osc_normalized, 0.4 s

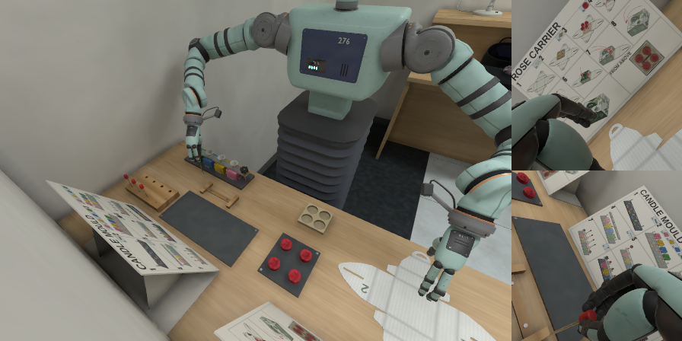R 410 -299 957, 3 1 -100, 91 42 3, 5, tips 13 30 104, 20 49 105, 5 47 105. L 450 400 982, 0 0 -100, -100 0 0, 81, tips 13 10 103, 18 -89 104, 3 -89 105. Base. Camera 813 236 1467, -60 -43 -67, -56 83 -3

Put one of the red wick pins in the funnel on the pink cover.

[-0.475, 0.258, 0.068, 0.001, -0.030, 0.344, 1.00, 0.000, 0.000, 0.000, 0.000, 0.000, 0.000, 0.000, 0.000, 0.000, 0.000, 0.000, 0.000, 0.000, 0.000, 0.000, -1.00, 0.000, 0.000, 0.000, 0.000, 0.000, 0.000, 0.000, 0.000, 0.000, 0.000, 0.000, 0.000]
